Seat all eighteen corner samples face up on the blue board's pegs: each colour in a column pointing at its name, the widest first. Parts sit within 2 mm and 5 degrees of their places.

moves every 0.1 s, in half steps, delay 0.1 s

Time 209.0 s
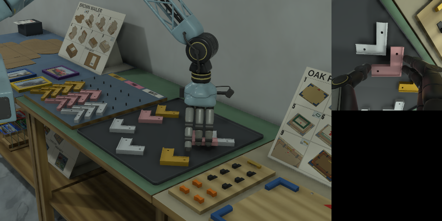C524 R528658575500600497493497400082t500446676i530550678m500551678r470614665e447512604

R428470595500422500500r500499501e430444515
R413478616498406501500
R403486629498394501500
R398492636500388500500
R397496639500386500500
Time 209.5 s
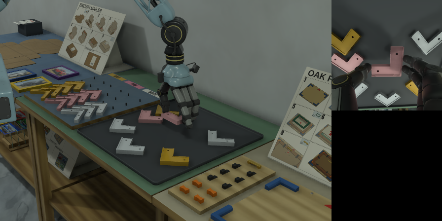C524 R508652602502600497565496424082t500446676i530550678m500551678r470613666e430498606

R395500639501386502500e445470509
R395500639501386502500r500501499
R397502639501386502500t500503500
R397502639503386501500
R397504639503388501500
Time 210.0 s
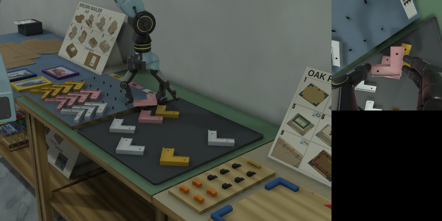C524 R481652638503600500599497515082t500446676i530550678m500551678r470614665e417490608

R396504637503388501500
R399504633502390499500t500504500e472514525
R409504622502398499500r500499501
R418504607501412502500
R440502583501432502500
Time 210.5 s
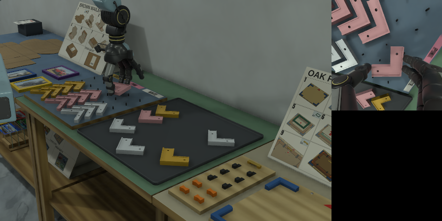C524 R456653671502600503544497590082t500446676i530550678m500551678r470614665e409493614

R459502557503454501500
R477502532502474499500
R492500512502490499500
hold
hold
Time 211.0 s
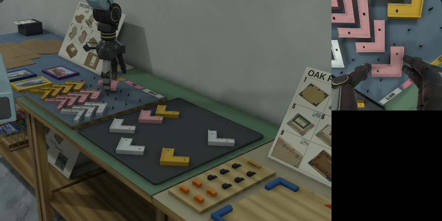C524 R449654682501600503515497599082t500446676i530550678m500551678r470613666e408496617

hold
hold
R487506501498500501500t500503500r500501499
R476512500
R470516502498498501500
R478514501497498499500
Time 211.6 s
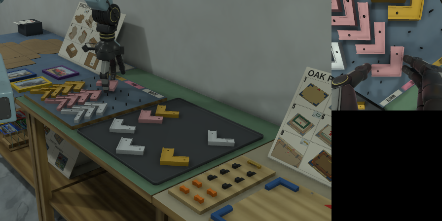C524 R446655682500600503515497599082t500446676i530550678m500551678r470613666e408496617

R488512498t500504500r500500501
R496512500r500499501
R499514498
R500514500r500500499
R500512500r500499500
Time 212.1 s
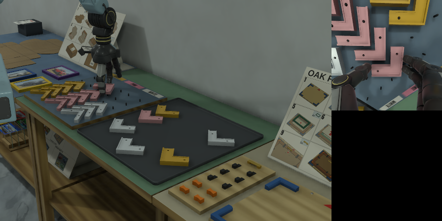C524 R444658682501600502515498599082t500446676i530550678m500551678r470613666e406498620

R500510500
R499508498
hold
hold
Rr500501500
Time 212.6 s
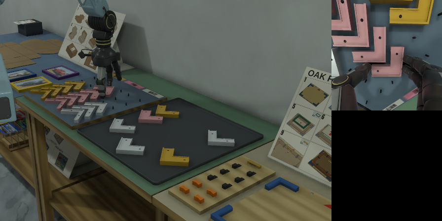C524 R443661682501600502515498599082t500446676i530550678m500551678r470612666e407500620

R502500499
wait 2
R500500500t500502500i500499500m500498500
R500502500t500501500i500499500m500499500
Rt500499500i500501500m500501500
Rt500499500
R499498498t500499500i500502500m500502500
R499494498t500498500i500502500
R500482500t500497500i500503500m500503500
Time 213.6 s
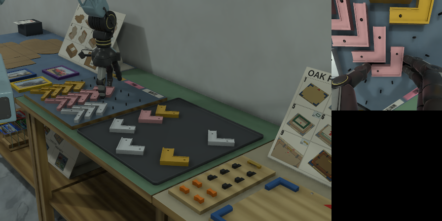C524 R443661682501600501515498599084t500445676i530551678m500553678r470613666e407500621

R502472499500502500500i500503500m500502500r500502498
R510464489500510500500r500507495
R522464475500522500500r500509493
R546470456500540500500r500507494
R568476436498560501500r500504497
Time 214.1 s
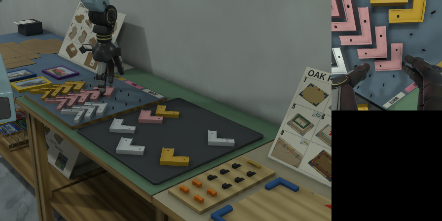C524 R445654680501600502522498598089t500443676i530554678m500555678r470620661e406495617

R587488414499578503500r500503497e516486482
R602494403500590500500r500505496e521492484
R609500394500598500500e529498485
R612500391498600501500
R614500390498600501500
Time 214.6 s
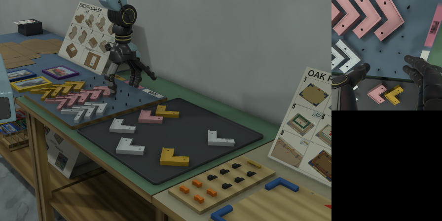C524 R467651659501600501579498562089t500443676i530555678m500555678r470624657e411492612

R614500392497600499500
R612502391497602499500
R612504391499602498500
R614506390499600498500e548534501
R614508390499600498500
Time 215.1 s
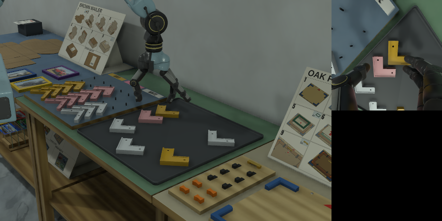C524 R495652631501600499597499476089t500443676i530555678m500555678r470625657e422496610

R612510391497600499500
R612512391497600499500
R611512393499598498500
R606512397498596496500e565562494
R595510407498584496500e559562494
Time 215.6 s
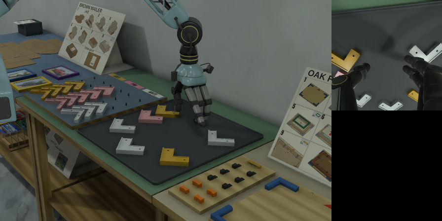C524 R524654603500600498543498410089t500443676i530555678m500555678r470625657e438508609

R580510422499572498500
R557506445499552498500
R537504464499532498500
R517502484499514498500
hold
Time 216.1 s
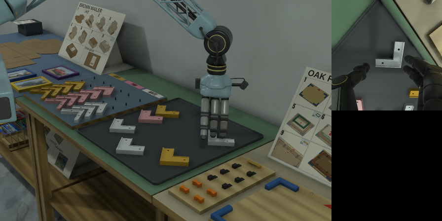C524 R542656586499600497487497401089t500443676i530555678m500555678r470625657e450520607

R499500498
hold
hold
hold
R501512497
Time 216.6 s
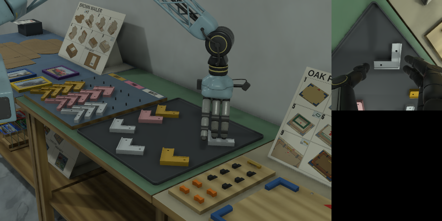C524 R542656585499600497485497401089t500443676i530555678m500555678r470625657e450520606

R501524493500502500500
R501532493
R500528496
R499522498
R500516500
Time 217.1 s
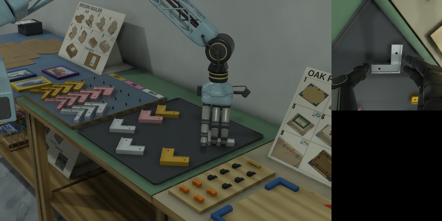C524 R543662584499600497485497401089t500443676i530555678m500555678r470625657e452524606

R500510500
R500506500
hold
hold
Rt500504500i500497500m500497500
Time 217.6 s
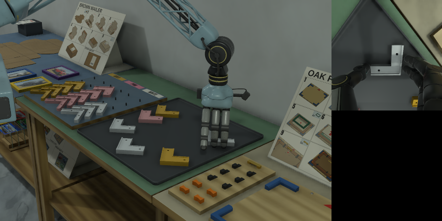C524 R543664584499600497485497401089t500443676i530555678m500555678r470625657e453525606

Rt500502500i500499500m500499500
Rt500505500i500497499m500497499r500497503
Rt500510500i500494499m500494499r500493506
Rt500512500i500492500m500492500r500493506
Rt500512500i500493500m500493500r500492506
Rt500510500r500492506
Rt500507500i500496500m500495500r500492506
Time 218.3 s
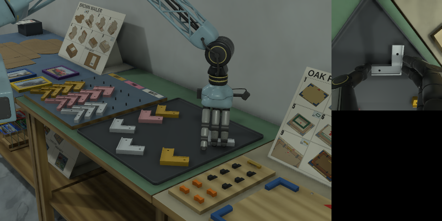C524 R543664584500600498485498401081t500447676i530549678m500550678r470617663e453524606

Rt500506500i500498500m500496500r500492505
Rt500505500i500499500m500497500r500495503
Rt500504500m500498500r500499500
R499500498t500503500i500499500
R499492498m500498500r500505497
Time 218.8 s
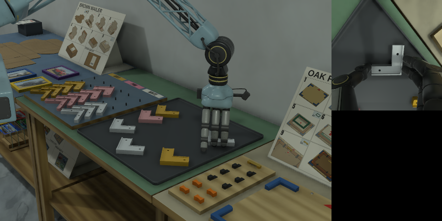C524 R543664584500600498485498401082t500446676i530550678m500551678r470608670e453524606

R500480500r500505496
R493466505500494500500t500504500m500497500r500504497e483480505
R484460513500484500500i500498500
R465462526500464500500r500500501
R447464543500442500500r500499501
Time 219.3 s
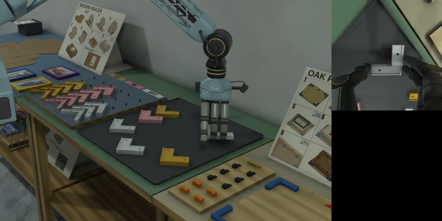C524 R541657585500600497492497400082t500446676i530550678m500551678r470613666e450521606

R422472558500422500500
R406478569500406500500r500500499
R394486578498394501500r500500499e435428500
R390490583498388501500e437434495
R389496585500384500500e445440489
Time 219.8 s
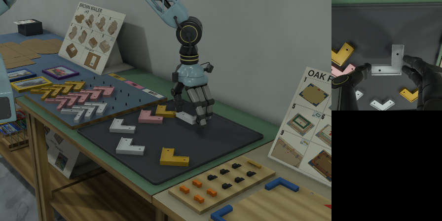C524 R519652602502600498564497424082t500446676i530550678m500551678r470612666e437503606

R388498583500384500500
R390500583500386500500
R386502584501386502500
R388504583501386502500
R390504583501386502500
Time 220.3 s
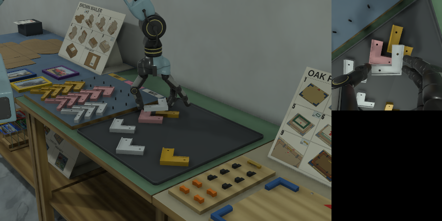C524 R491652623504600501599496515082t500446676i530550678m500551678r470612666e425490602

R390504583500388500500
R392504582500390500500
R401504573501398502500
R415504565501410502500e485498506
R433504551501430502500e489500509
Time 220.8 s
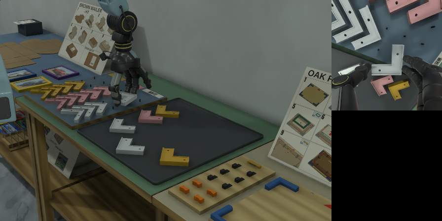C524 R464653643502600503544497590082t500446676i530550678m500551678r470612666e419485601

R452502536500452500500e492500506
R476500519500474500500
R492500506
hold
hold
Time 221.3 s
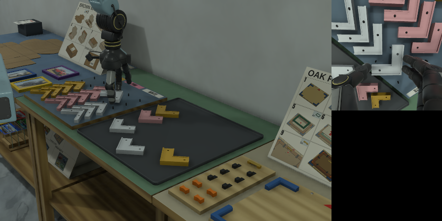C524 R456653650501600503514497599082t500446676i530550678m500551678r470612666e417485603

hold
R500500500
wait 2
R492506492
R485512485
R483516481
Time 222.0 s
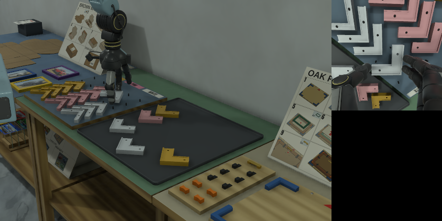C524 R455654650501600503515497599082t500446676i530550678m500551678r470612666e417485602

R487516484
R492514491
R496512495
R499512498
R502512499
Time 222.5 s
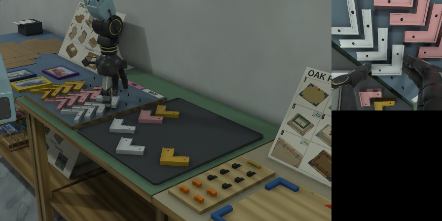C524 R452658647501600503515497599082t500446676i530550678m500551678r470612666e418486603

R500512500
R500510500
R500508500
hold
R500502500
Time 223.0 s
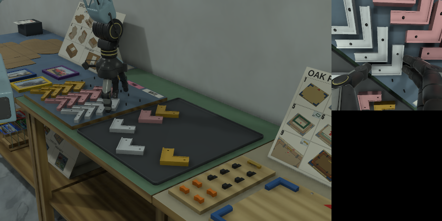C524 R452661647501600503515497599082t500446676i530550678m500551678r470612666e419488604

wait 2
R500502500t500502500i500499500m500498500
Rt500500501i500499500m500499500
Rt500499500i500501500m500501500
R499502498t500499500
R499500498500500500500t500498500i500502500m500502500
R499496498i500502500m500502500
R500484500t500496500i500503500m500503500
